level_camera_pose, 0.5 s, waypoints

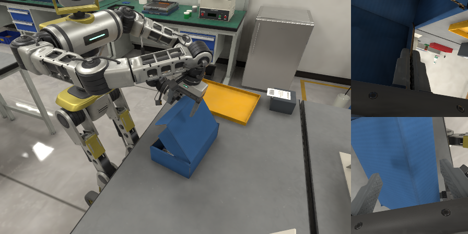R 22 455 613, -23 96 13, -83 -26 49, 85. L 77 559 758, 82 42 -39, 38 11 92, 2. Base. Camera 702, 0 64 77, 100 -1 0
R506614403477596513417474549085 L519640440582542461538511592002 B500500500

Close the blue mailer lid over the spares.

R504620404478597513417474550085 L519640440582543461538510592000
